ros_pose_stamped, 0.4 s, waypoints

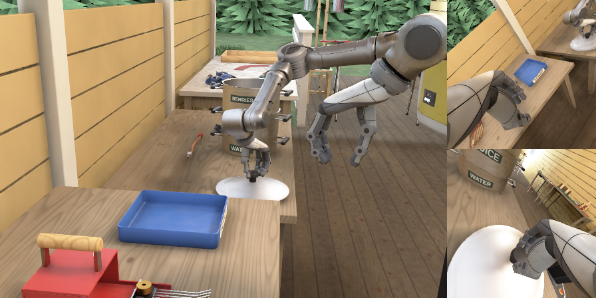R 572 -309 75, 0 -1 -100, -82 -58 1, 31, tips 15 27 134, 25 75 135, 7 74 135, -11 69 132. L 580 422 393, 0 0 -100, -82 57 0, 32, tips 15 -27 134, 25 -75 135, 6 -75 136, -11 -75 131. Base. Camera 901 1158 660, -14 -94 -32, -99 14 2
right_pose: {position: {x: 0.5719, y: -0.3087, z: 0.0749}, orientation: {x: 0.888, y: -0.459, z: 0.004, w: 0.007}}
right_gripper: {position: 0.0310}
right_thumb: {thumb_x: 0.0147, thumb_y: 0.0272, thumb_z: 0.1341}
right_index: {index_x: 0.0251, index_y: 0.0745, index_z: 0.1355}
right_middle: {middle_x: 0.0065, middle_y: 0.0743, middle_z: 0.1348}
right_ring: {ring_x: -0.0113, ring_y: 0.0686, ring_z: 0.1316}
left_pose: {position: {x: 0.5801, y: 0.4217, z: 0.3926}, orientation: {x: -0.463, y: 0.886, z: 0.001, w: 0.000}}
left_gripper: {position: 0.0318}
left_thumb: {thumb_x: 0.0146, thumb_y: -0.0268, thumb_z: 0.1342}
left_index: {index_x: 0.0249, index_y: -0.0750, index_z: 0.1351}
left_middle: {middle_x: 0.0062, middle_y: -0.0745, middle_z: 0.1355}
left_ring: {ring_x: -0.0113, ring_y: -0.0752, ring_z: 0.1311}
base: {forward: 0.0000, left: 0.0000, turn_left: 0.000}

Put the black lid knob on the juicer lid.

right_pose: {position: {x: 0.5717, y: -0.3087, z: 0.0709}, orientation: {x: 0.888, y: -0.459, z: 0.004, w: 0.006}}
right_gripper: {position: 0.0159}
right_thumb: {thumb_x: 0.0137, thumb_y: 0.0543, thumb_z: 0.1250}
right_index: {index_x: 0.0227, index_y: 0.0556, index_z: 0.1295}
right_middle: {middle_x: 0.0065, middle_y: 0.0663, middle_z: 0.1321}
right_ring: {ring_x: -0.0113, ring_y: 0.0685, ring_z: 0.1316}
left_pose: {position: {x: 0.5800, y: 0.4217, z: 0.3926}, orientation: {x: -0.463, y: 0.886, z: 0.001, w: 0.000}}
left_gripper: {position: 0.0313}
left_thumb: {thumb_x: 0.0145, thumb_y: -0.0268, thumb_z: 0.1342}
left_middle: {middle_x: 0.0061, middle_y: -0.0746, middle_z: 0.1355}
left_ring: {ring_x: -0.0113, ring_y: -0.0759, ring_z: 0.1312}
base: {forward: 0.0000, left: 0.0002, turn_left: 0.000}
